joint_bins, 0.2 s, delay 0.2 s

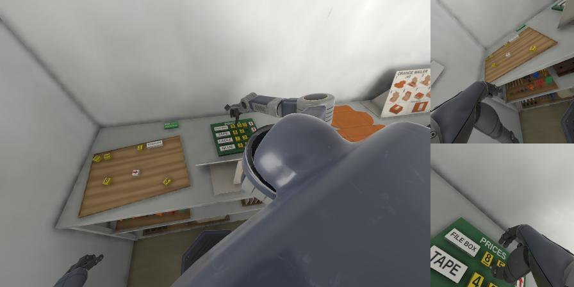R joints 83 80 -114 60 79 -28 22, 462 -636 84, 0 0 -100, 84 -54 0, 47, tips 15 16 124, 23 77 125, 6 77 125, -10 41 66, -22 39 59. L joints 23 -27 5 142 28 -88 -40, 280 212 153, 0 0 -100, -94 33 0, 96, tips 15 12 123, 21 -106 124, 4 -106 125, -13 -107 122, -28 -104 102. Torso joints 632. Base. Head -47 52. Camera 83 -57 707, 42 -45 -79, -73 -69 0

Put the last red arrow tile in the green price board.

129 128 128 128 129 128 127 125 128 128 128 128 128 128 128 128 128 128 128 128 128 128 128 128 126 128 129 128 129 128 255 128 128 128 128 128 128 128 128 128 128 128 128 128 128 128 128 147 153 128 128 128
